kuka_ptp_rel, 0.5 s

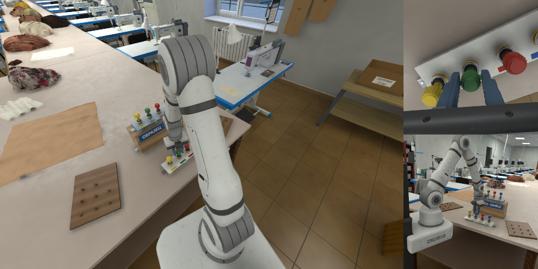R joints 0 27 125 0 28 2, 484 1 76, 0 0 -100, -4 -100 0, 30. Torso joints 488. Base. Camera -5 113 730, 61 -32 -73, -46 -89 0

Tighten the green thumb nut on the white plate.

PTP_REL {A1 0.03, A2 0.08, A3 -0.06, A4 0.13, A5 -0.01, A6 -63.39}
